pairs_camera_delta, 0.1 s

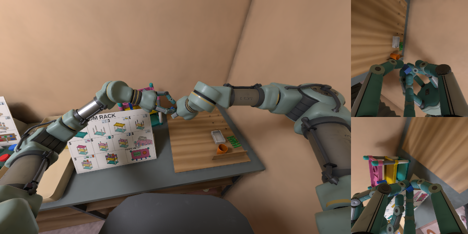R 19 -19 574, -27 16 95, 2 99 -16, 7, tips 0 -9 147, 10 6 146, -12 7 146. L -18 -46 573, 85 20 49, 23 -97 0, 30, tips 0 23 147, 20 -12 147, -20 -12 147. Base. Head 2 43. Camera 673, 0 -73 -69

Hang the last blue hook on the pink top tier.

R: position x=+0 y=+0 z=+0 grip=-7 thumb thumb_x=+0 thumb_y=+5 thumb_z=-3 index index_x=-5 index_y=-3 index_z=-3 middle middle_x=+5 middle_y=-6 middle_z=-3 | L: position x=+0 y=+0 z=+0 grip=-5 thumb thumb_x=+0 thumb_y=-5 thumb_z=+0 index index_x=-4 index_y=+2 index_z=+0 middle middle_x=+4 middle_y=+2 middle_z=+0 | base forward=+0 left=+0 turn_left=+0.0
